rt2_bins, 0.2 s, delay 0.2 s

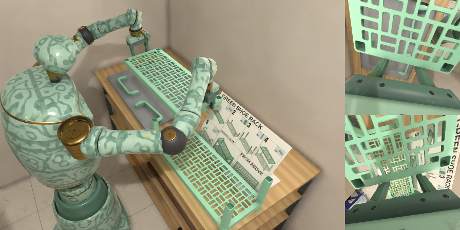R 563 -293 1108, 10 -2 -99, 99 3 10, 70. L 551 259 1109, 10 2 -100, -100 -2 -10, 70. Base. Camera 34 -902 1825, 38 62 -68, 85 -53 -1

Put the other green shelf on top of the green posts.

0 128 128 128 128 128 128 92 128 128 128 128 128 128 93 128 124 128
